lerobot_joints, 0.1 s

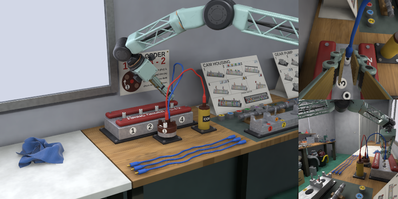R joints 53 72 43 -30 95 137, 449 -842 151, -67 6 -74, 9 100 0, 14. Torso joints 221. Camera 1348 615 653, -46 -84 -29, -87 48 -3
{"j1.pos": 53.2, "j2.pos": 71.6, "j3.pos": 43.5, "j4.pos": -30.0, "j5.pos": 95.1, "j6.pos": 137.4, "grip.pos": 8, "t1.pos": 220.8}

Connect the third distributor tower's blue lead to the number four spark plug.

{"j1.pos": 53.2, "j2.pos": 71.8, "j3.pos": 43.8, "j4.pos": -30.0, "j5.pos": 94.7, "j6.pos": 137.6, "grip.pos": 0, "t1.pos": 220.8}
